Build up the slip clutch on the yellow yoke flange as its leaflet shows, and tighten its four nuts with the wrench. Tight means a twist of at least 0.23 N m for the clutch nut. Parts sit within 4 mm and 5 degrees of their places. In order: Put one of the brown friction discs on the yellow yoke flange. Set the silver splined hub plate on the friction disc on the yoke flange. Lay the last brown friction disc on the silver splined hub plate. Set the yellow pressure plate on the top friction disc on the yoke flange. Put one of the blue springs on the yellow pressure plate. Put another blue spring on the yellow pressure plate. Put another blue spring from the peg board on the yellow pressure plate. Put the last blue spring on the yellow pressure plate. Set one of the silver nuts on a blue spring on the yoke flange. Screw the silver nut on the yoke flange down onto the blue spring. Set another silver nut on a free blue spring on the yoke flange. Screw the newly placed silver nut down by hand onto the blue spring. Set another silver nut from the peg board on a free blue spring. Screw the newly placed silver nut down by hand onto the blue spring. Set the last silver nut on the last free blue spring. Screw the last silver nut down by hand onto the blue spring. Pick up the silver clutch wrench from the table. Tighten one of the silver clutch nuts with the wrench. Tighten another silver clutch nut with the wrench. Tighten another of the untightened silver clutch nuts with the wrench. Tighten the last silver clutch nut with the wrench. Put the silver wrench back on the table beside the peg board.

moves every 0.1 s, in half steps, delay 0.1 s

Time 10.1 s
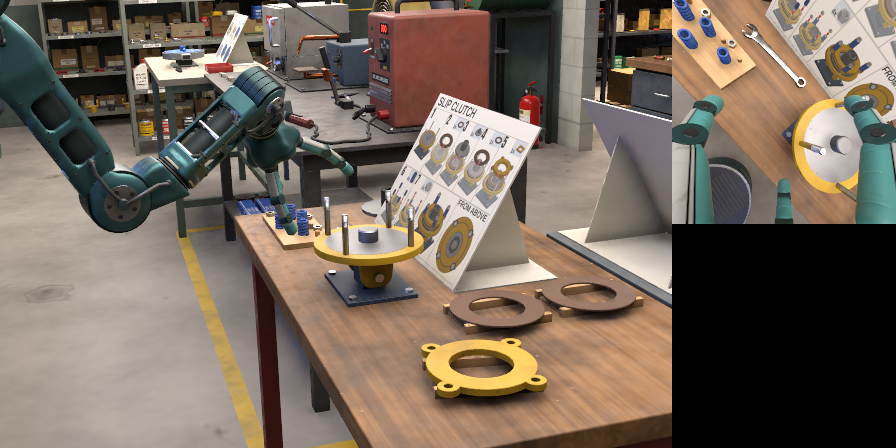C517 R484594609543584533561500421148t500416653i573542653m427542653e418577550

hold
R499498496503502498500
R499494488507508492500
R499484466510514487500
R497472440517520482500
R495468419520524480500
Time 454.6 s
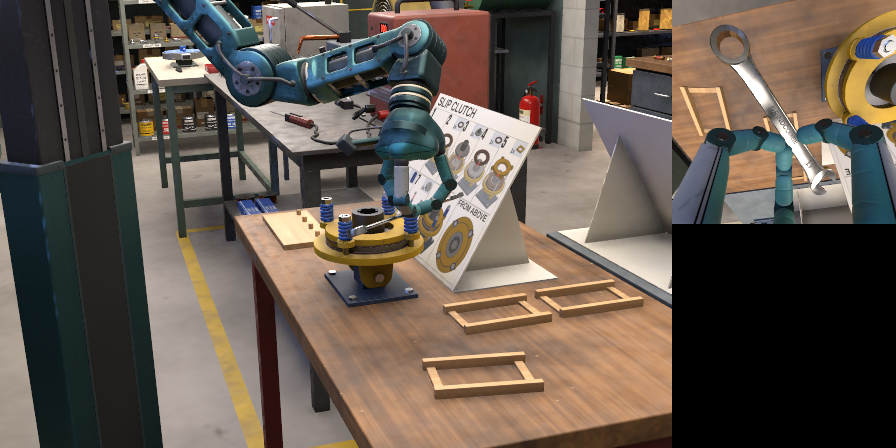C517 R529587550512599503543492590009t500492635i521512637m494503636e470540590

R545480507501528457500
R542476509503528458500
R538474511506528458500
R538470511507528460500
R536470511509530461500
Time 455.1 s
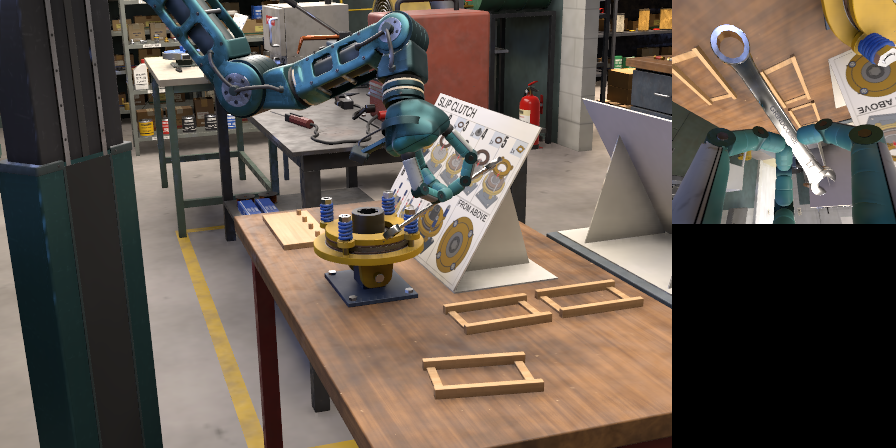C517 R542581552550587496558469575009t500492635i521512637m494503636e465544592

R531468512511530462500
R528468514513530460500
R525464514516530461500
R521464514517530462500
R516464515518528464500
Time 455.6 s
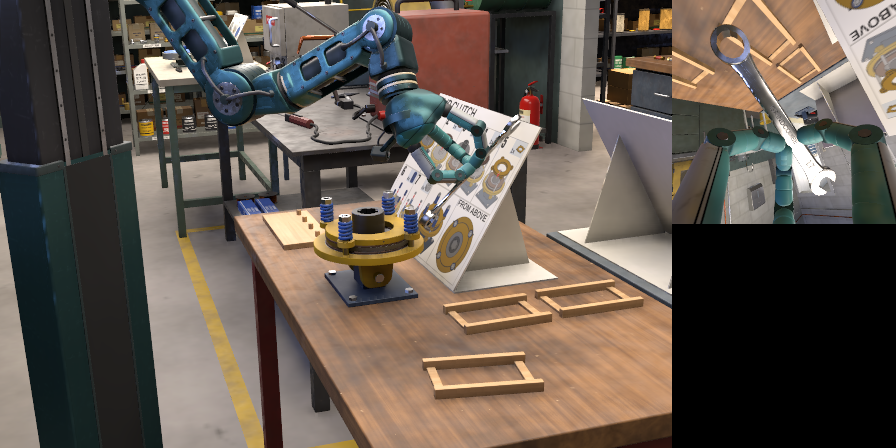C517 R551571555576564487560440552009t500492635i521512637m494503636e461548595

R512466516521528464500
R509466516524530465500
R508470517526530468500
R503472518529528468500
R499474518530528470500
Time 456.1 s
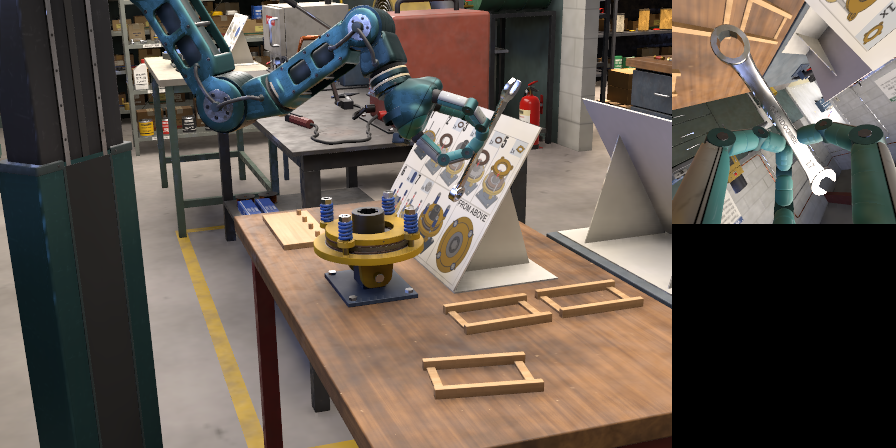C517 R554562559587542474547414521009t500492635i521512637m494503636e456551598

R494476519531528472500
R493480520532528473500
R490484523534528475500
R488488524536526478500
R485494526539526479500
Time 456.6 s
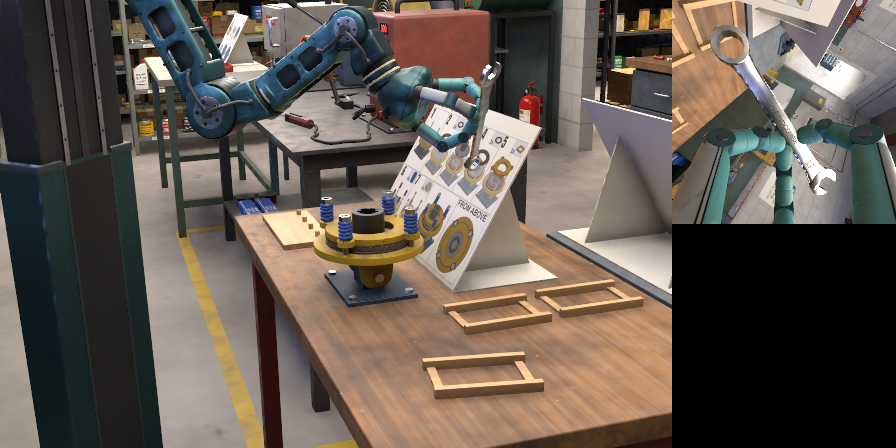C517 R552556565587529461524404483009t500492635i521512637m494503636e451554601

R483498528540526480500
R480502530541524485500
R478506534542524486500
R477510537543524488500
R476514538544522492500
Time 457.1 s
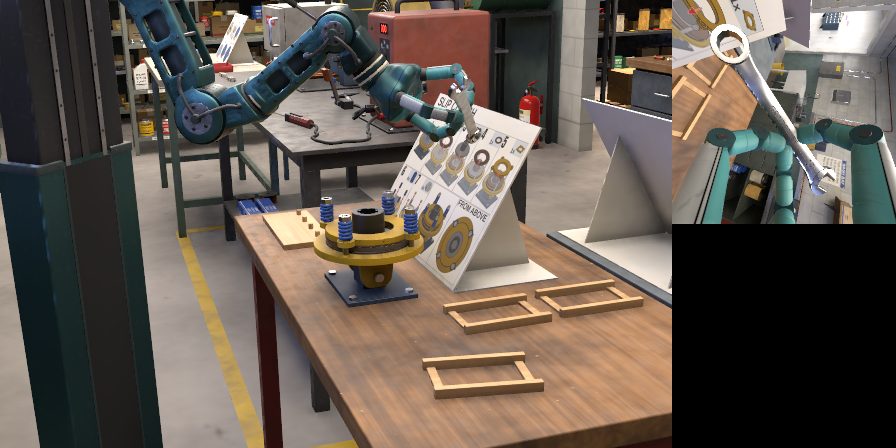C517 R547557573581532452500417445009t500492635i521512637m494503636e446557605

R474518542544520495500
R473522545545520497500
R471524549544518499500
R469528553544518502500
R469528556544518505500
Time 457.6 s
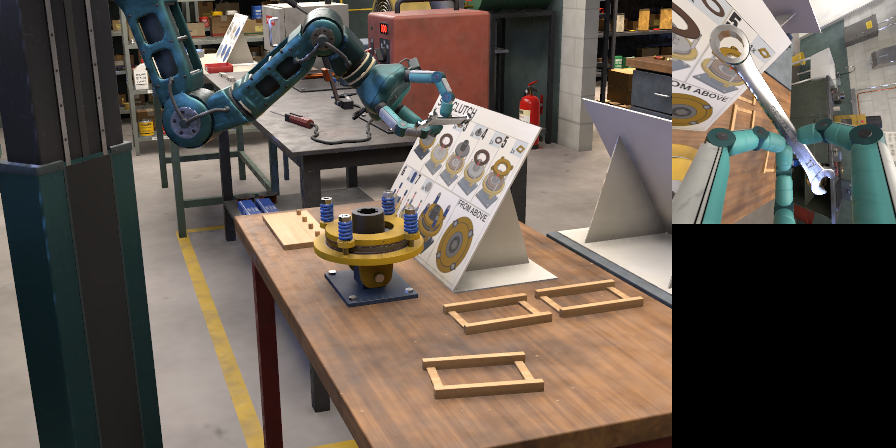C517 R540563586573550454484446417009t500492635i521512637m494503636e439559608

R467530557543516508500
R465532556542514509500
R463534560541514512500
R461534561539512516500
R457536562538512517500
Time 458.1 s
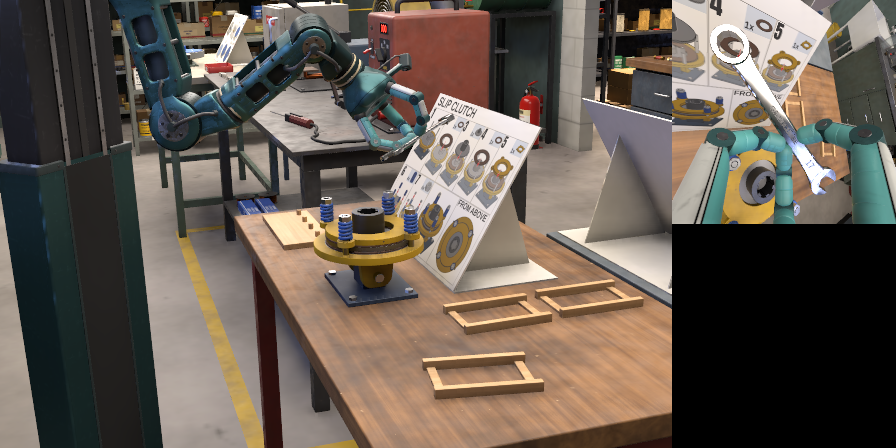C517 R530573602562572468473480406009t500492635i521512637m494503636e433560610

R454538562536512518500
R451540561534510522500
R451544554531508524500
R449548545526508525500
R462540529516506518500
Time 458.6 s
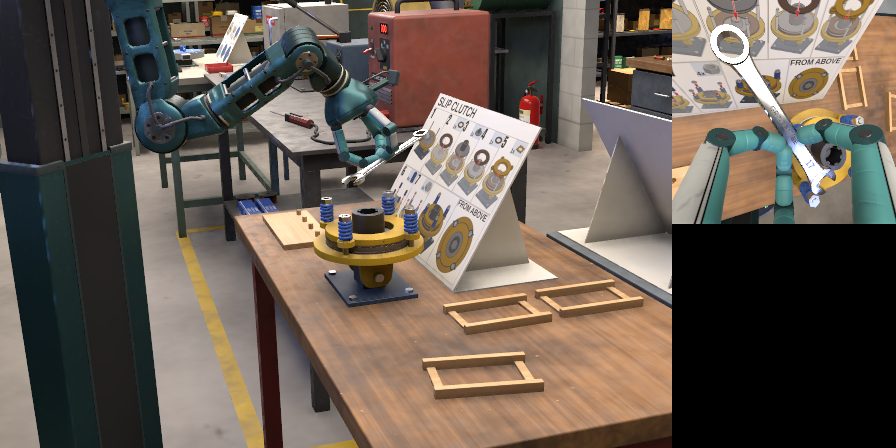C517 R517585619543589488465504406009t500492635i521512637m494503636e426561612

R475528514507502512500
R488514504503500508500
hold
R500500500
hold
R500500500
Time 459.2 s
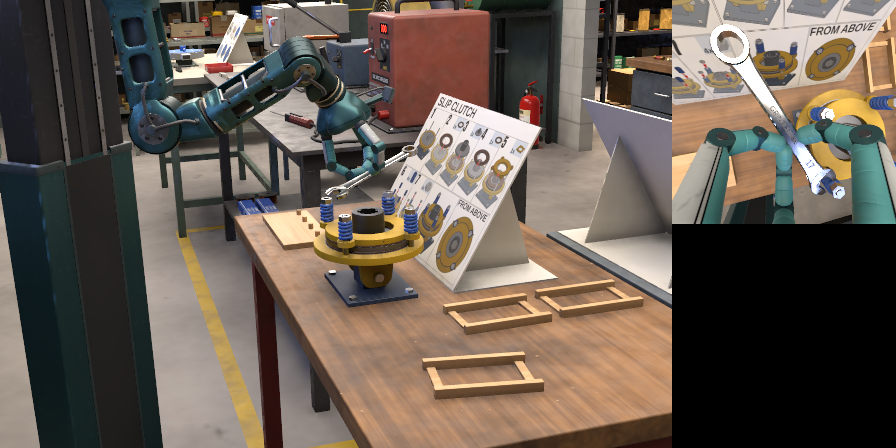C517 R512590622535593492463507407009t500492635i521512637m494503636e423562612

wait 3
R496500498496498498500
R492502496492498496500
R488500494495496496500
R490500493498496497500
R491500494499494498500
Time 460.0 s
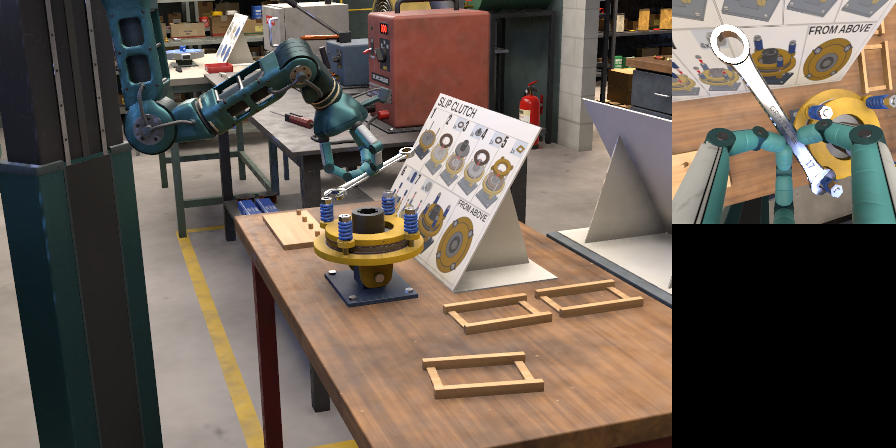C517 R510591621537592490465504407009t500492635i521512637m494503636e421562612

R490500500500492500500
R490498503500490500500
R491498504500490500500
R489500506498490501500
R489500506500488500500
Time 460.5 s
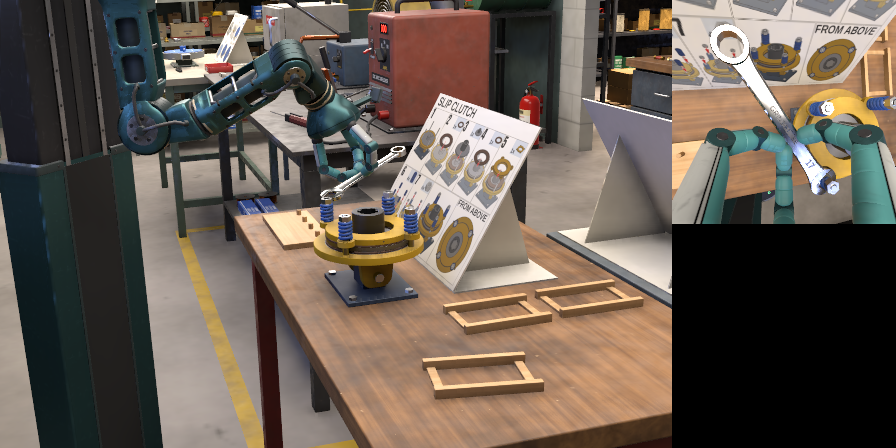C517 R508591621539592492472504404009t500492635i521512637m494503636e419562612

R488498504500488500500
R490498503501488502500
R490500503501486502500
R490500503500486500500
R487500502500486500500
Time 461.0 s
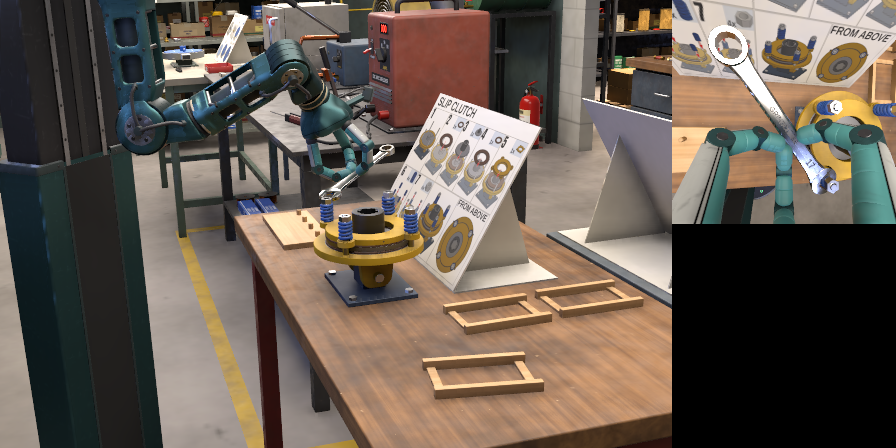C517 R505591623539592497484504401009t500492635i521512637m494503636e418562612

R488500501500486500500
R487500500498486501500
R489498498498486501500
R494498499500492500500
hold
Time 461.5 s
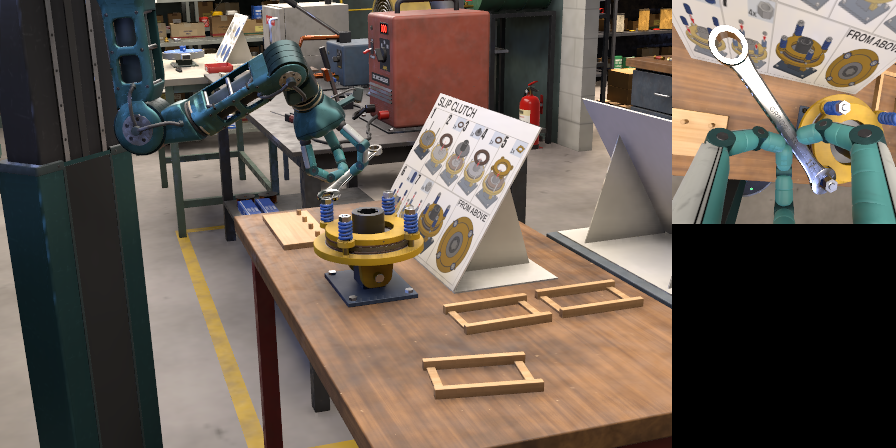C517 R502591623539592502497503400009t500492635i521512637m494503636e418562612

hold
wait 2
R497500500500496500500
R496500498503496500500
R495500494503498500500
R497500490
